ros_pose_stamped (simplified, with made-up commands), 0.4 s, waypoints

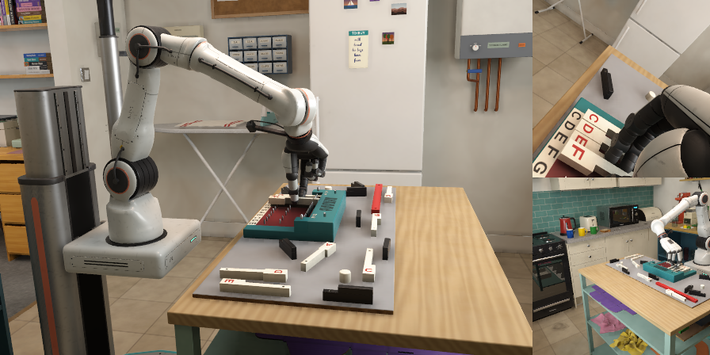R 509 83 71, -5 2 -100, 3 100 2, 11, tips 22 50 176, 34 82 178, 9 82 177, -14 60 80, -31 60 72. Base. Camera 766 -1240 434, -24 94 -22, 97 24 -3
pose: {position: {x: 0.5087, y: 0.0829, z: 0.0711}, orientation: {x: -0.015, y: -1.000, z: -0.011, w: 0.023}}
gripper: {position: 0.0107}
thumb: {thumb_x: 0.0217, thumb_y: 0.0501, thumb_z: 0.1764}
index: {index_x: 0.0339, index_y: 0.0818, index_z: 0.1778}
middle: {middle_x: 0.0090, middle_y: 0.0824, middle_z: 0.1769}
ring: {ring_x: -0.0142, ring_y: 0.0597, ring_z: 0.0796}
little: {little_x: -0.0313, little_y: 0.0597, little_z: 0.0718}
base: {forward: 0.0000, left: 0.0000, turn_left: 0.000}

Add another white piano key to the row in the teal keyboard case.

pose: {position: {x: 0.5081, y: 0.0826, z: 0.0704}, orientation: {x: -0.015, y: -1.000, z: -0.011, w: 0.023}}
gripper: {position: 0.0167}
thumb: {thumb_x: 0.0217, thumb_y: 0.0481, thumb_z: 0.1764}
index: {index_x: 0.0339, index_y: 0.0848, index_z: 0.1778}
middle: {middle_x: 0.0090, middle_y: 0.0868, middle_z: 0.1780}
ring: {ring_x: -0.0144, ring_y: 0.0594, ring_z: 0.0797}
little: {little_x: -0.0323, little_y: 0.0597, little_z: 0.0718}
base: {forward: 0.0000, left: 0.0001, turn_left: 0.000}
